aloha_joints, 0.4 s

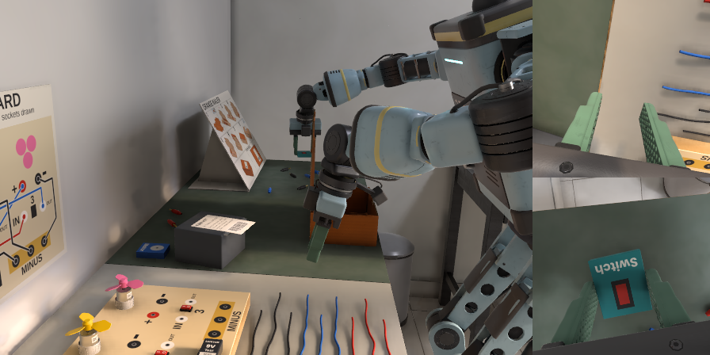R joints 95 65 -92 66 78 -71 -93, 506 -609 837, 2 -21 -98, -99 -14 1, 49. L joints 91 68 -92 121 -120 68 -121, 439 321 852, 26 -1 -97, 1 100 -1, 40. Torso joints 449. Base. Camera 424 1204 1232, 12 -96 -26, -99 -12 1
[1.596, 1.190, -1.599, 2.117, -2.101, 1.189, -2.114, 0.36, 1.659, 1.139, -1.604, 1.158, 1.359, -1.242, -1.619, 0.45, 0.449, 0.000, 0.000, 0.000]

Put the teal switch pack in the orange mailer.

[1.596, 1.192, -1.599, 2.119, -2.101, 1.189, -2.114, 0.36, 1.680, 1.183, -1.592, 1.271, 1.354, -1.286, -1.560, 0.43, 0.449, 0.000, 0.000, 0.000]
